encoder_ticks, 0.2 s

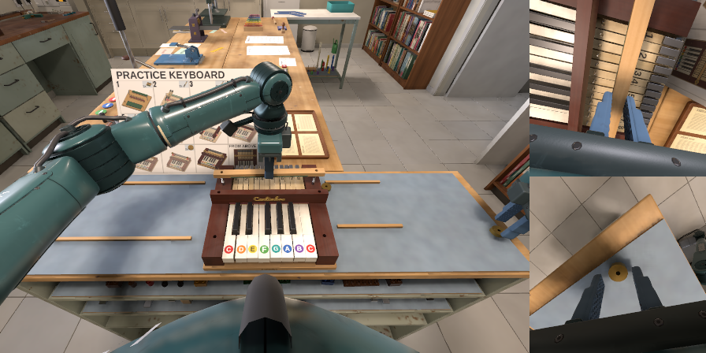R joints 94 82 -110 82 93 -75 -67, 401 -556 45, 0 0 -100, -92 40 0, 39. L joints 79 7 -75 72 75 -99 -27, 510 -10 115, 0 0 -100, 100 1 0, 17. Torso joints 357. Base. Head 0 45. Camera 111 0 488, 71 0 -70, 0 -100 0
3120,2982,801,2983,3101,1196,1287,39,2948,2122,1197,2863,2904,916,1739,17,357,0,0,2048,2049,2557

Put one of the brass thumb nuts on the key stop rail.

3114,2980,800,2982,3102,1203,1288,39,2948,2119,1192,2859,2902,913,1739,0,357,0,0,2048,2050,2556
